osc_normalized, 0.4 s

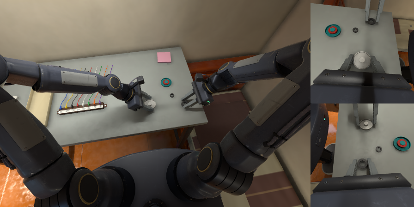R 364 -207 23, 0 63 -78, 100 0 -1, 31. L 391 -44 19, 0 -64 -77, -100 0 0, 55. Camera 39 -12 634, 49 -8 -87, -16 -99 0

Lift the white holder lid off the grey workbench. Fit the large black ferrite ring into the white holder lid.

[0.062, 0.203, 0.416, 0.115, -0.005, -0.003, 0.64, 0.003, 0.003, 0.224, 0.000, 0.000, 0.000, 0.20]
